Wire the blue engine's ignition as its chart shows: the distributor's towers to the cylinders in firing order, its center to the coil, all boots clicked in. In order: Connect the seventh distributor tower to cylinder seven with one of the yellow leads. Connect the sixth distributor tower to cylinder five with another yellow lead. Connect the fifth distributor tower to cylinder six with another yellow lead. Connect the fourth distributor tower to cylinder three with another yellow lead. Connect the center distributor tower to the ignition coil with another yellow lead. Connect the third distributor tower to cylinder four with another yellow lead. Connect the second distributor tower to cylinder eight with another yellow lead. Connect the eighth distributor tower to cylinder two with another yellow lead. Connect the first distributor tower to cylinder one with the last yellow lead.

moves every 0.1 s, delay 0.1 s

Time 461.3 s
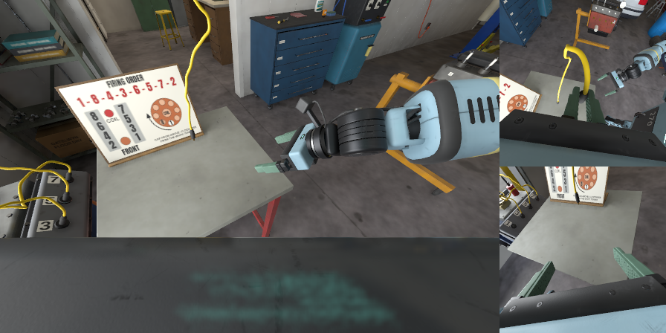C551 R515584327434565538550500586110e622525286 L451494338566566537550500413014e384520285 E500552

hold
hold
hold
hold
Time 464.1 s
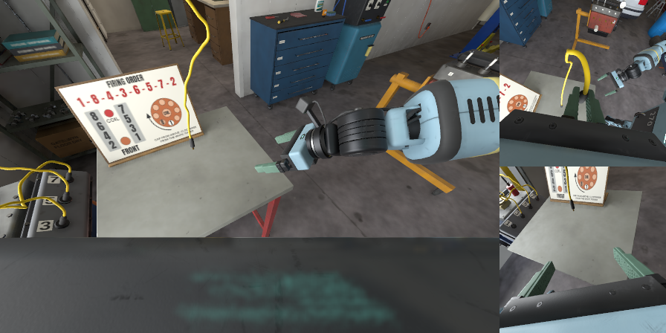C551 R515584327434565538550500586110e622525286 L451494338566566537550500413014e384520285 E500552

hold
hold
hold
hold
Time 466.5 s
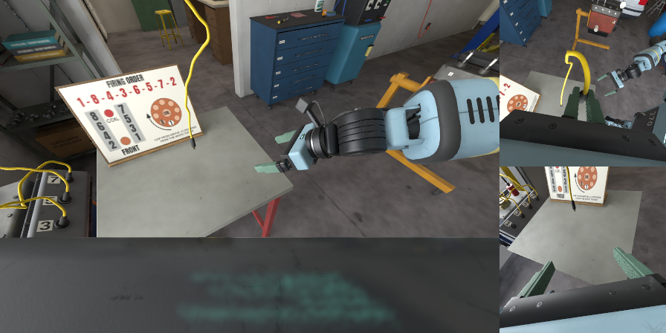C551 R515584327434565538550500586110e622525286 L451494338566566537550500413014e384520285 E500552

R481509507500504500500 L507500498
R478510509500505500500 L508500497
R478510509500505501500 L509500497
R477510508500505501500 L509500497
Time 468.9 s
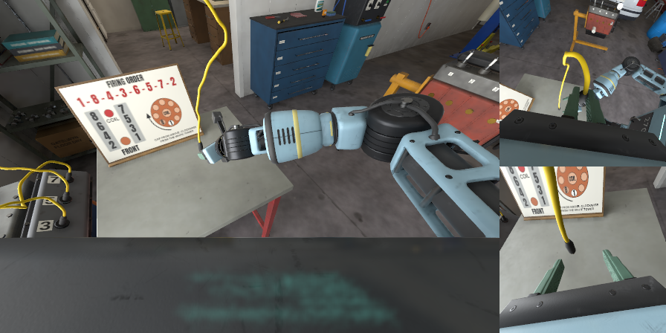C551 R467607354446565554571500571073e569550311 L464494333566565538550500413014e387519288 E500552

hold
hold
hold
hold
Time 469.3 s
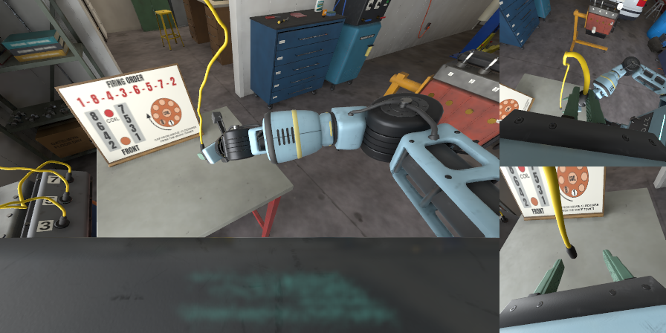C551 R467607354446565554571500571073e569549311 L464494333566565538550500413014e387519287 E500552

hold
hold
hold
hold
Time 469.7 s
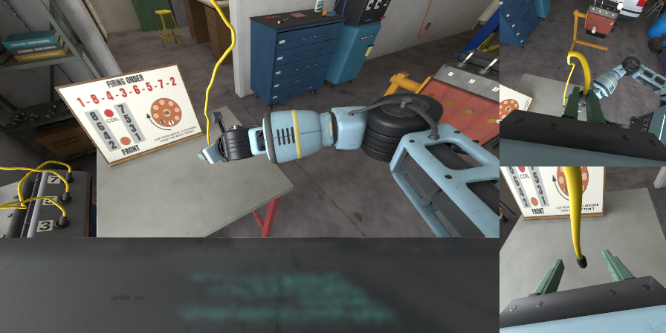C551 R467607354446565554571500571073e569549311 L464494333566565538550500413014e387519287 E500552

hold
hold
hold
hold
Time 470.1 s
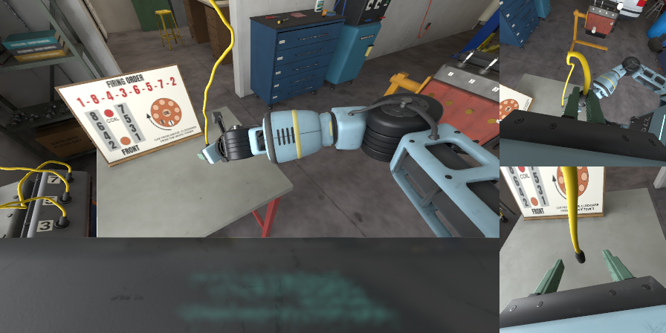C551 R467607354446565554571500571073e569549311 L464494333566565538550500413014e387519287 E500552

hold
hold
hold
hold
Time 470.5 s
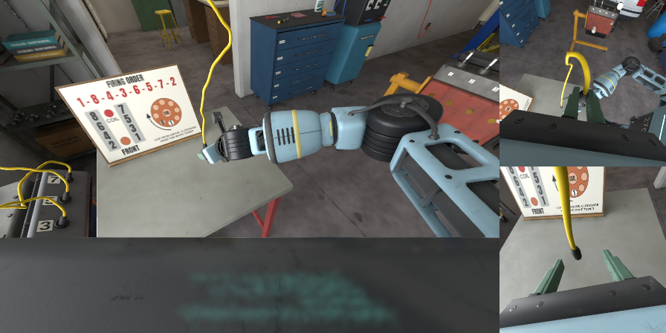C551 R467607354446565554571500571073e569549311 L464494333566565538550500413014e387519287 E500552

R495499502500501502500
R490499503499501505463
R488500504499500506500
R489500505499500506500
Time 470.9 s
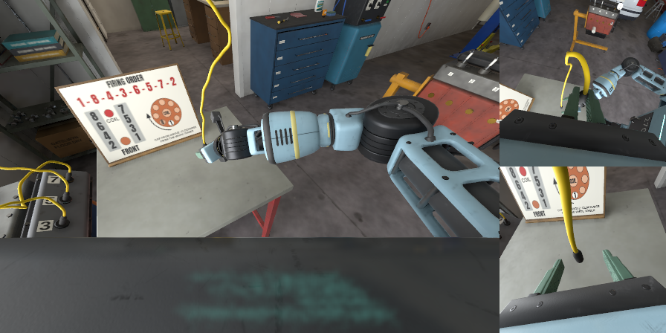C551 R465607354444563554571503570073e568551310 L464494333566565538550500413014e387519288 E500552

R493499503
hold
hold
R500500500500500500464
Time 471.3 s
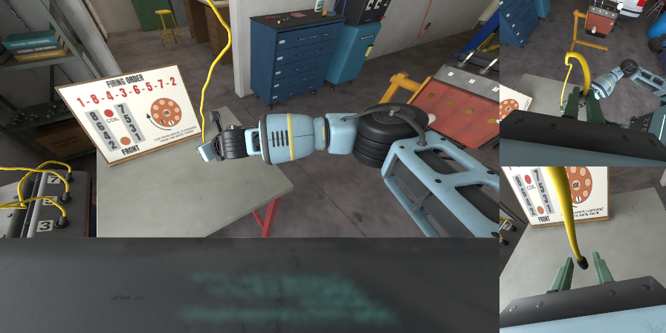C551 R462607355441560553571508570036e567554310 L464494333566565538550500413014e387519287 E500552

hold
hold
hold
hold
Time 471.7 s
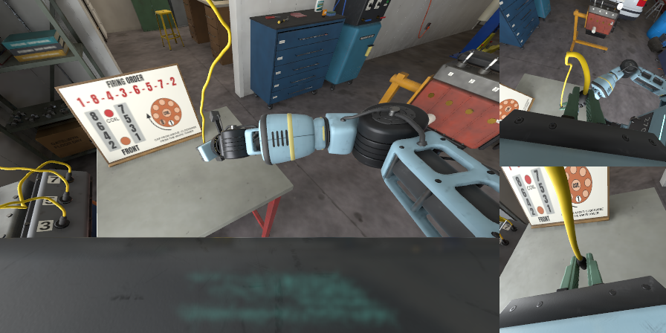C551 R462607355441560553571508570015e567554310 L464494333566565538550500413014e387519287 E500552

hold
R506494502498504501500 L497505504500499500500
R515486504496508503500 L494511509500498500500
R527475507494515505500e521489500 L490521517500496500500
R536466509491521507500e525485499 L487529523500494501500
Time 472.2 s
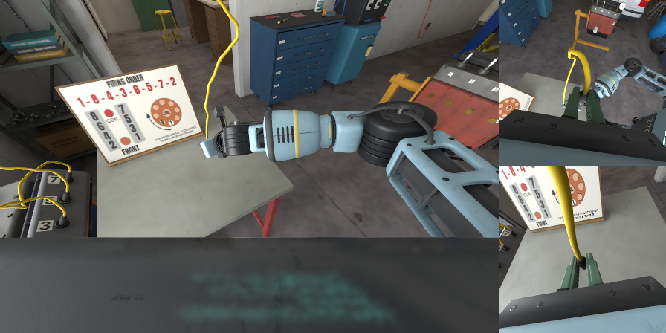C551 R466603357443561556576513564015e570553310 L463497336565565539551500414014e386520287 E500552

R541461511490524508500e528483498 L483535527500493501500
R544459511490526509500e528484497 L481538530500493500500e487519493
R545458511491527511500e527485496 L481540531500492500500
R544457511493526512500e525485494 L481538530500492500500
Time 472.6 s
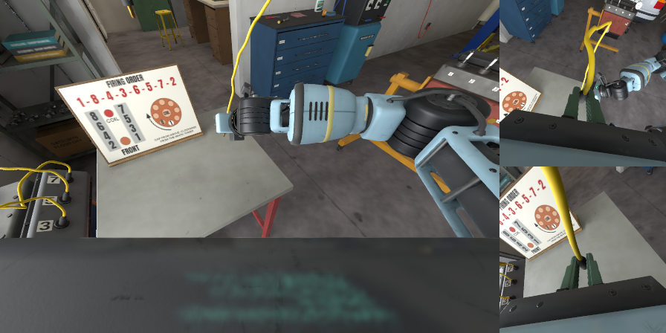C551 R484586361457563565590530530015e581546309 L455513348560566545560500420014e381528285 E500552

R545457511494526512500e524485493 L481539530500492501500
R545457511495526513500e522485493 L481539531500493501500
R545458511496526513500e520486493 L481540531499493500500
R545458512498526513500e518486492 L482539530499492500500
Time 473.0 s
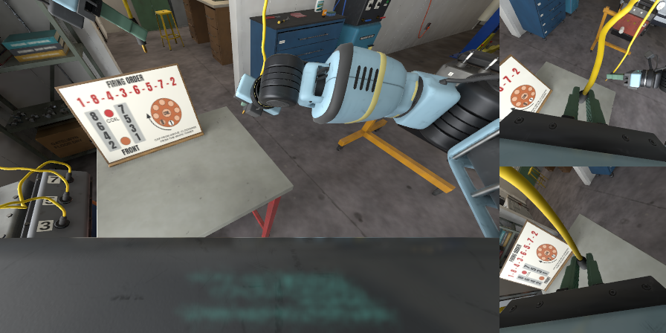C551 R503568365472562573587549492015e592540306 L447530361554567551568500427014e378536283 E500552

R543458511500526513500e516486492 L482535528500492500500
R540462509500524512500e513488493 L484532525500494500500
R530471507501518509500e509491495 L488525519500495500500
R520481505501512506500 L493515512
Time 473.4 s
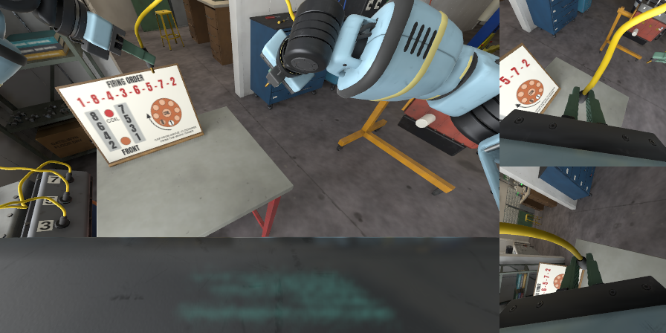C551 R521551370488559579568563463015e599534303 L440545373549567555575500434014e377543283 E500552

R509491502 L496507505500498501500
R503497501
R500500500501500500500
L500500500
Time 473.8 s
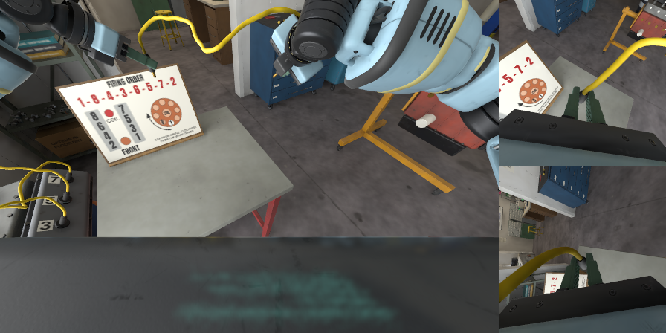C551 R524547371492559581563566459015e600533302 L439548375547567557577501436014e377544283 E500552

R500500500500500500500
hold
hold
hold
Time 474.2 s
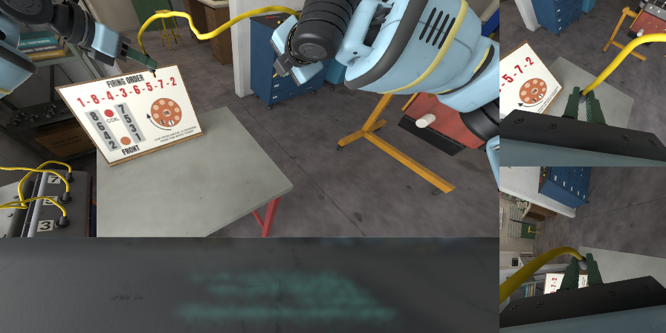C551 R524547371492558581563566459015e601533302 L439548375547567557577501436014e377544283 E500552

hold
hold
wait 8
B499501502
B498504510
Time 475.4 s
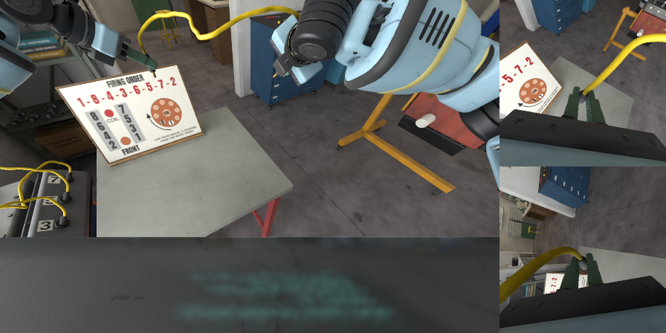C551 R524547371492558581563566459015e601533302 L439548375547567557577501436014e377544283 E500552

B496508520
B493512531
B490516541
B488520550
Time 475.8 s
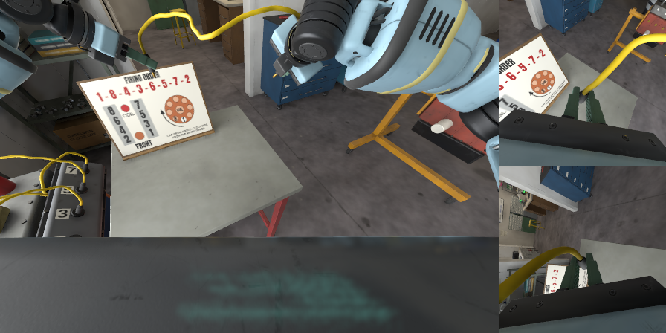C551 R524548371492558581563566459015e602533301 L439548375547568557577501436014e379544285 E500552

B486523558
B484525565
B483527571
B482529575
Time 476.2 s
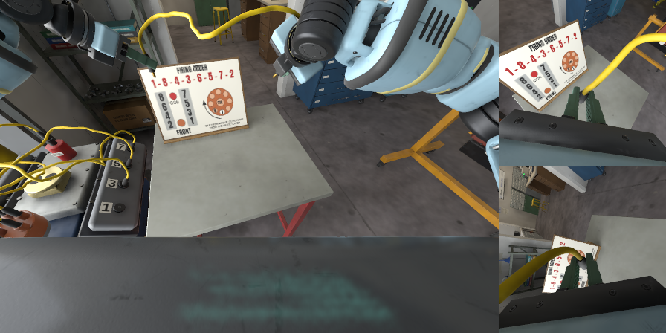C551 R524548371492558581563566459015e604533300 L439548375547567557577501436014e380544287 E500552

L500499499 B481530578
B480531580
B480531580
B481530579
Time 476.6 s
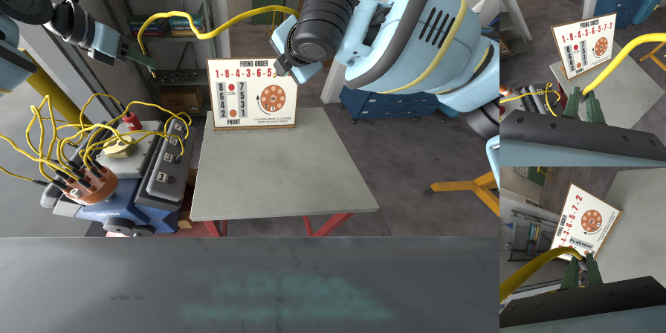C551 R524547371492558581563566458015e605533300 L439548375547567557577501436014e381544288 E500552

B482529575
B483527571
B484525565
B486522558
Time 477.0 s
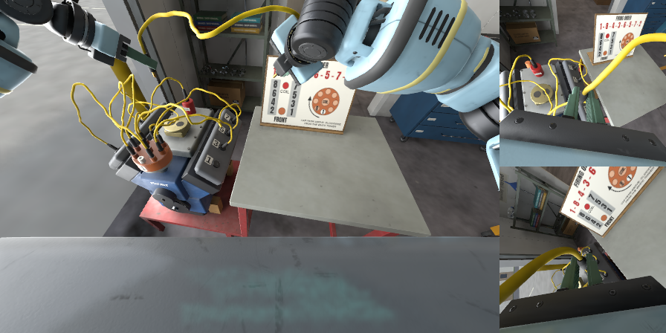C551 R524547371492558581563566458015e604533301 L439548375547567557577500436014e381544287 E500552

B488519550
B490516541
B493513531
B496508521
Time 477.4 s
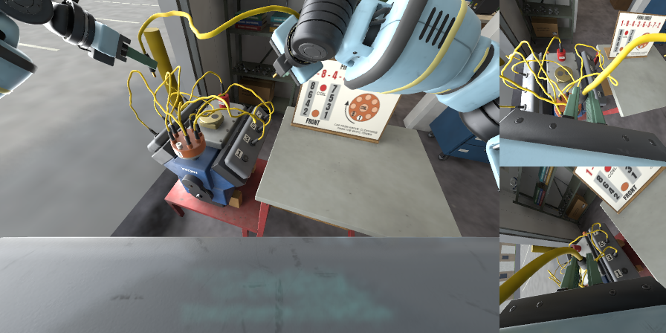C551 R525547371492558581563566459015e602533302 L439548375547567557576501436014e379544285 E500552

B498504510
hold
hold
hold
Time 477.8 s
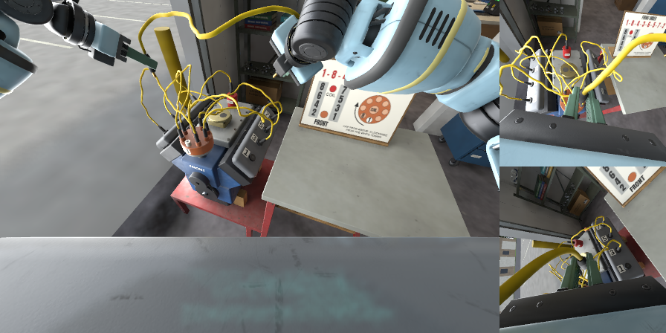C551 R524547371492558581563566459015e600533302 L439548375547567557577501436014e377544283 E500552

hold
hold
R500508500 L500504500
R501519500 L501510500
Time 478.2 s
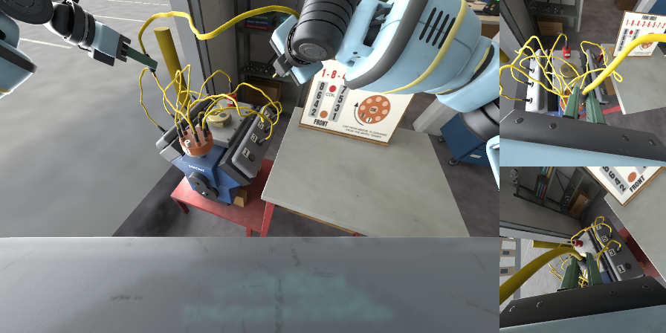C551 R524548371492558581563566459015e601533302 L439548375547567557577501436014e378544284 E500552

R501535500 L501520501
R500547500e504523500 L501527502
R500555500e503526500 L501535502
R501557500500501500500e502529499 L502539501500501499500
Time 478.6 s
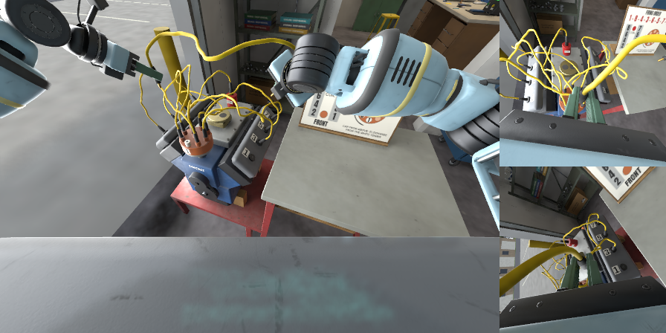C551 R525564371492558581563566458015e602540303 L439558375547567557577501436014e377548282 E500552

R501558500e500531499 L502542501
R500558500e499530498 L502541502
R500560499e498531497 L502542502500501500500
R500558499e497530496 L501539502
